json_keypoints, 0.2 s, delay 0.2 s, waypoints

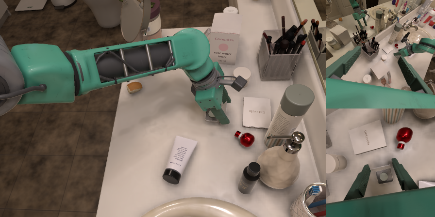R 463 55 31, 40 -5 -91, -13 -99 0, 58. L 486 332 328, 47 -67 -57, -84 -54 -5, 104. Base. Camera 385 -345 642, -13 55 -82, 99 6 -11
{"right": {"points": [414.8, 60.6, 140.4, 468.6, 93.2, 31.0, 458.1, 15.9, 30.7]}, "left": {"points": [430.3, 413.3, 396.5, 434.4, 298.9, 324.7, 538.6, 365.8, 331.2]}, "base": [0.0, 0.0, 0.000]}

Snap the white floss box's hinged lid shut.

{"right": {"points": [415.1, 61.0, 140.6, 467.2, 86.3, 30.8, 459.1, 22.9, 30.9]}, "base": [-0.3, -0.1, 0.000]}
